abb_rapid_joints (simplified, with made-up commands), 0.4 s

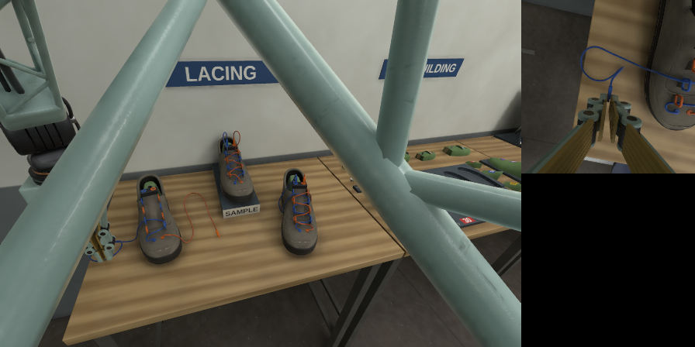R joints -30 49 89 1 41 26, 780 433 70, 0 1 -100, 7 -100 -1, 5. Torso joints 162. Camera 305 176 585, 79 -25 -56, -28 -96 3
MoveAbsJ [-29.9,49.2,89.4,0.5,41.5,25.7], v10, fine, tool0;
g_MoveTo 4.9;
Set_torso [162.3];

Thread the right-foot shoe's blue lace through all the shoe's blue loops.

MoveAbsJ [-31.5,48.9,97.1,0.0,34.2,26.6], v200, fine, tool0;
g_MoveTo 0.0;
